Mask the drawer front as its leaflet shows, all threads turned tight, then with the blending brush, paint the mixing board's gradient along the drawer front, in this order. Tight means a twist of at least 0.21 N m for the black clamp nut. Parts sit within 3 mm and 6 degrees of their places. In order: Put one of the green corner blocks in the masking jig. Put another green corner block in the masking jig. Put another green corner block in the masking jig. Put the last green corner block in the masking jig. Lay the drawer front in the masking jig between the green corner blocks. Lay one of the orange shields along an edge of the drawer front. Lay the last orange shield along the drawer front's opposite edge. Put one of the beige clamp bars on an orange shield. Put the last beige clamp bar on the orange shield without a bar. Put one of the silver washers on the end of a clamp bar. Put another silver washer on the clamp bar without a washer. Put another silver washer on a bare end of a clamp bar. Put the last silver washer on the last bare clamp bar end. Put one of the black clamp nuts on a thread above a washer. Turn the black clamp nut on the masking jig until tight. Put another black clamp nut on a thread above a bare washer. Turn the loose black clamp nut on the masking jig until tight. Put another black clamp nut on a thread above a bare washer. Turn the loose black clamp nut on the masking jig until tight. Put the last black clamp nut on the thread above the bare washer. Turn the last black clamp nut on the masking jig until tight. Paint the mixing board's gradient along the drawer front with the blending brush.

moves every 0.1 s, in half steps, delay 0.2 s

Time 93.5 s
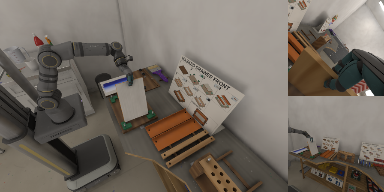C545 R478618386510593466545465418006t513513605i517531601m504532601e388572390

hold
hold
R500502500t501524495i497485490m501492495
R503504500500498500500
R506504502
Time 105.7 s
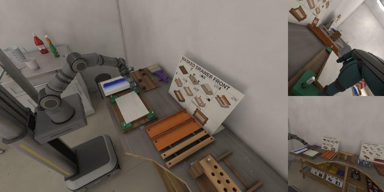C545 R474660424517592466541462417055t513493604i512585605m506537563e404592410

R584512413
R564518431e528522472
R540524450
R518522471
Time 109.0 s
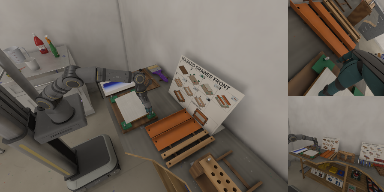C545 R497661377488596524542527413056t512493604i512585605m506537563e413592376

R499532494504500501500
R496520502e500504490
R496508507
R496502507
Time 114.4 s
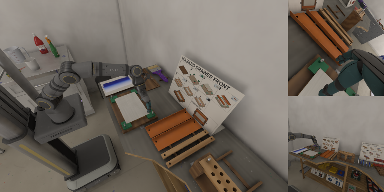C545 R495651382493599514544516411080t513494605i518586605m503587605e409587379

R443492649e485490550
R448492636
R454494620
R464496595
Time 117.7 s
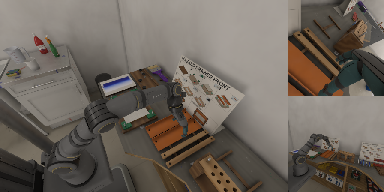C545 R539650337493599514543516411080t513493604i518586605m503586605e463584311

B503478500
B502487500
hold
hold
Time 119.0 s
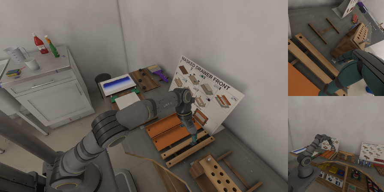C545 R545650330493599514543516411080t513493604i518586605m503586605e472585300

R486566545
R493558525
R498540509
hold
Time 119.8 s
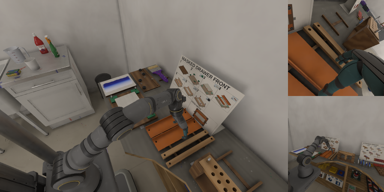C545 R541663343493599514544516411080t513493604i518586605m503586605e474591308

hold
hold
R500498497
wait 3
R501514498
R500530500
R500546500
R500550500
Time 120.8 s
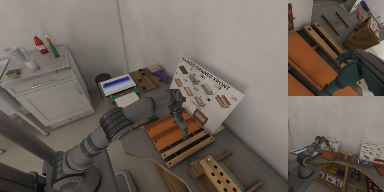C545 R541664343493599514544516411080t513493604i518586605m503586605e474591308

R500548500
R501538498
R501526498
hold
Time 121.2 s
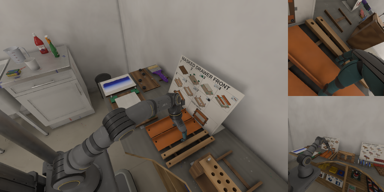C545 R541671343493599514544516411080t513493604i518586605m503586605e476593309

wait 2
Rm500501500
hold
Rt500499500i500496500m500497500
Ri500494500m500495500
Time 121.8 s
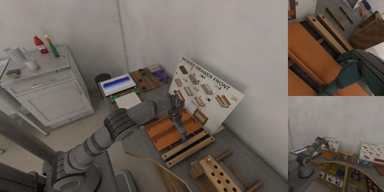C545 R541673343493599514544516411080t513493604i518586605m503585605e476595309

Ri500494500m500495500
Ri500494500m500495500
Ri500494500m500495500
Ri500498500m500495500
Rm500495500
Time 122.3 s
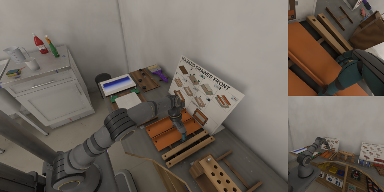C545 R541674343493599514544516411075t513492604i517579605m503580605e476595309

Rm500495500
Rt500507502i500495501m500499500
Rt500513503i500492501m500498500
Rt500518503i500489500m500497499
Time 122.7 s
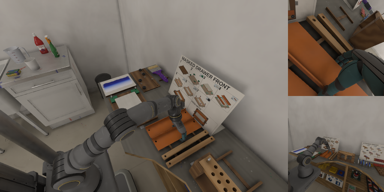C545 R541674343493599514544516411073t513491604i517577605m503575605e476595309

Ri500490500m500496500
hold
Rt500514502m500495500
Rt500513502i500489500
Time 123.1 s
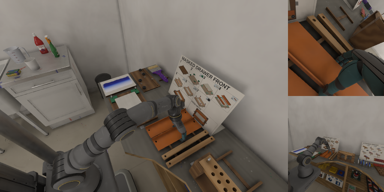C545 R541674343493599514544516411068t513495605i518576605m503576605e476594309

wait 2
R500480500e499494492
R500462500
R501440498
R498428499
R496418499500498500500
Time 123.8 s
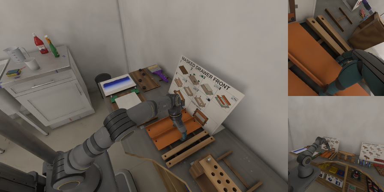C545 R541671343493599514544516411068t512495605i518576605m503575605e476594308

R486412504500492500500
R457424521500476500500
R422440539500458500500
R386464557500442500500
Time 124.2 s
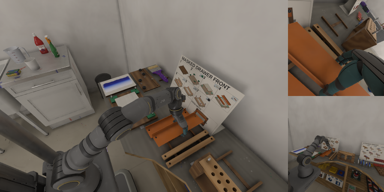C545 R540659343493599514545516412068t512495605i518576605m503575605e474590307

R365480568500432500500t501513502i499489500e424432479
R352492573499426502500
R348496575499422502500
R347498577499422502500
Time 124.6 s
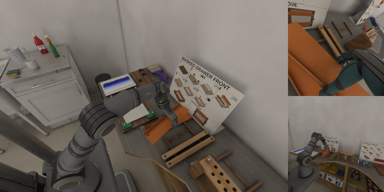C545 R524653352490599511569515429068t512495605i518576605m503575605e464580305

R347498577500422500500
R347500577502422501500
R347500577502422501500
R347500577500422503500
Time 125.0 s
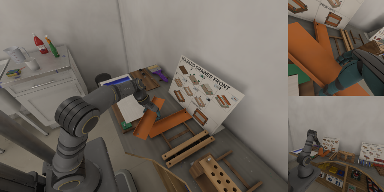C545 R501653363486599506591515462068t513495605i517576605m503575605e453572302

R347498577499422502500
R348498575499422502500
R355498573500424500500e482496509
R367502565502432501500
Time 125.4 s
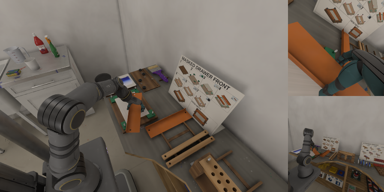C545 R477653374485599500599515501068t513495605i517576605m503575605e444569302

R386508557502442501500
R416516543500458503500
R444524527499472502500
R471520513500484500500
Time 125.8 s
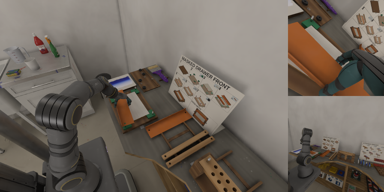C545 R457654384486599494592515535068t513495605i517576605m503575605e442569304

R488514506502492501500
hold
hold
hold
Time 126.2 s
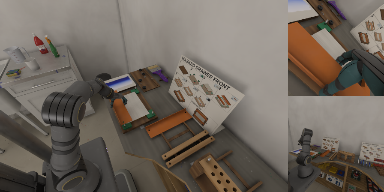C545 R452657387486599493589515544068t513495605i517576605m503575605e443570306

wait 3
R504498498
hold
hold
Rt500512502
hold
hold
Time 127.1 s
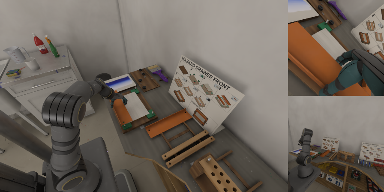C545 R452657387486599493589516544068t513495605i517576605m503575605e443570306

R501502498
R501508498
R502514501
R502516501
R502516501502500501500
R501514498
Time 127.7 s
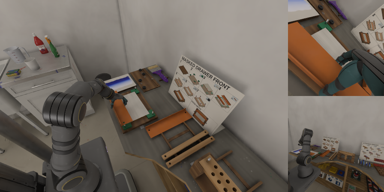C545 R452658387486599493589516544068t513495605i517576605m503575605e444570307

R501510498
hold
hold
hold
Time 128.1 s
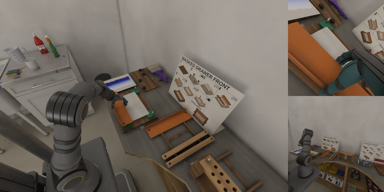C545 R452661387486599494588516544068t513495605i517576605m503575605e445571308

hold
R503500500502502501500
hold
hold
R501498498
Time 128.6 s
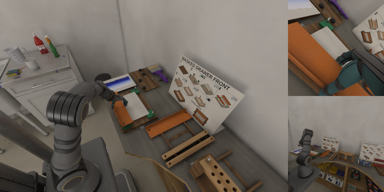C545 R452661387485599494588516544068t513495605i517576605m503575605e445571308

hold
hold
R501500498
R501502498
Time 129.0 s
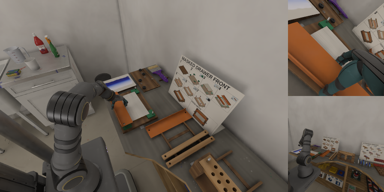C545 R452661387485599495589516543068t513495605i517576605m503575605e445571308

R501504498
R501504498
R501504498
R501506498
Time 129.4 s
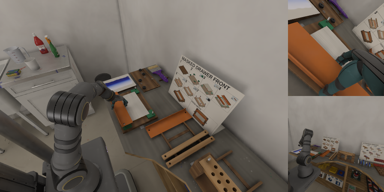C545 R452662387485599495589516543068t513495605i517576605m503575605e445571308

R501508498
R501510498
R501510498
R501510498
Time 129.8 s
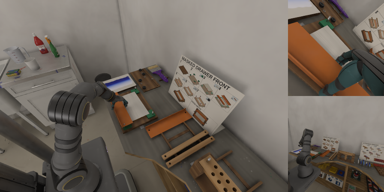C545 R452663387485599494589516543068t513495605i517576605m503575605e445571309

hold
Rt499511502
hold
hold
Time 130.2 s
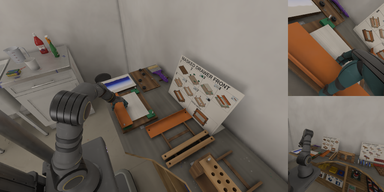C545 R452664387485599495589516543068t513495605i517576605m503575605e446572310

R501506498501500496500
R501510498502500491500
R500514497506500487500
R498514499507500482500
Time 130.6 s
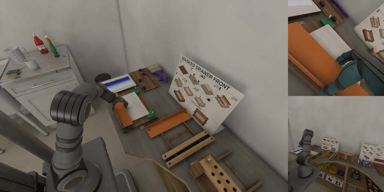C545 R452665387485599495589515543068t512494605i517575605m503575605e446572310

R500512497511500480500t501512502m500498500
R500510497510500482500
R498504499509500486500
hold
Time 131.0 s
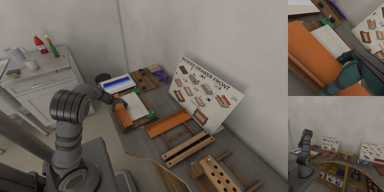C545 R452667387493600497590507543067t512494605i517574605m503572605e444572311

hold
hold
hold
hold
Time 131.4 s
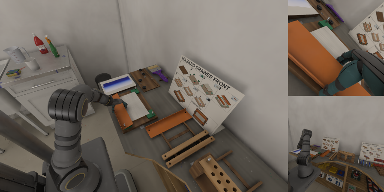C545 R452668387499600501590500544066t512495605i517574605m503573605e443572312

Rt500506501i500495500
Rt500499500i500499500
Ri500501500m500501500
R501500498t500499500i500502500m500502500
Rt500499500i500502500m500503500
Rt500499500i500503500m500504500
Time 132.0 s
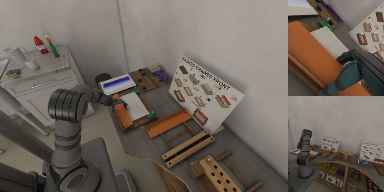C545 R452668387499600501590500544069t512492604i517575605m503573605e443572312

Rt500498499i500511500m500510500
Rm500511500
Ri500506500m500510500
Rm500505500
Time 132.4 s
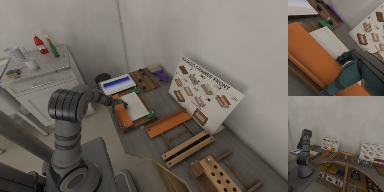C545 R452668387499600501590500544077t512491604i517581605m503578606e443572312

R501492498m500501500
R501480498t500501501
R501470498t500502501
R501466498
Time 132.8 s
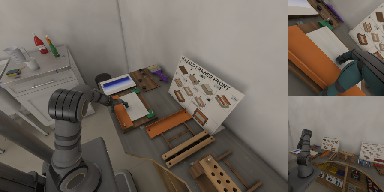C545 R452668387499600501590500544081t512490603i518587605m503587606e443572312

R503470500
hold
hold
R501496498
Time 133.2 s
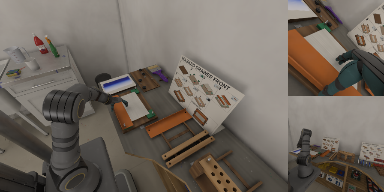C545 R452664387499600501590500544081t512492604i518587605m503587606e441570310

hold
hold
R504480498500498500500t500503501i500497501
R508462496499496502500t500507502i500494502m500498500
R530448491495484506500t500501500i500499500m500499499
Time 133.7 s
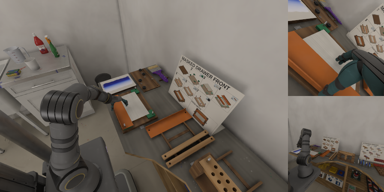C545 R452662387499600501590500544081t512492604i518587605m503587606e441570309

R555444483491470514500m500499500
R586458474486454520500
R607474466486442520500
R624486462487432515500e541502459
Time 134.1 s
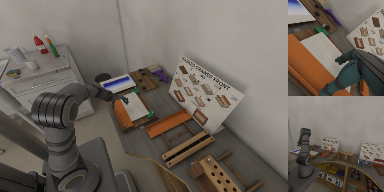C545 R455656386497600499587503549076t512495605i517583606m503585605e438568304

R634492459494426508500e565510458
R636496456499422502500
R638498455504422498500
R636498454509422495500
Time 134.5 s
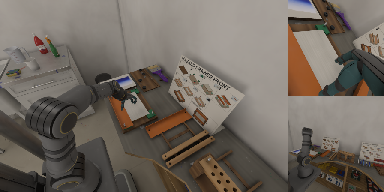C545 R471653381489599489567515573078t512493604i517582606m503585606e442567297

R637496452515422494500
R636496451519422492500
R633496451522424495500
R633496451524424496500
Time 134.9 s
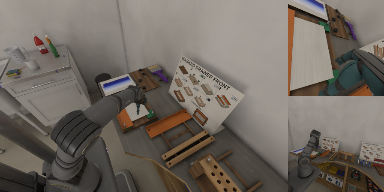C545 R491653375495599488533513594078t512493604i517582606m503585606e460573288

R633498451527426499500
R630502451528426500500
R624512452529430503500
R607534458525440505500
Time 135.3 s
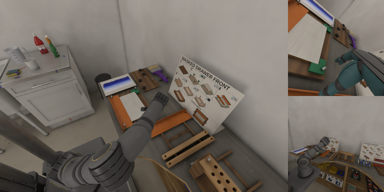C545 R511652368499600499494501600078t512493604i517582606m503585606e478591276

R581554468519454505500
R550564479512470504500
R526558487
R509538495
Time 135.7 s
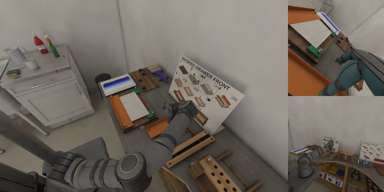C545 R528655363495599512462487592078t512493604i517582606m503585606e488611279

R504520498
hold
hold
R500500500
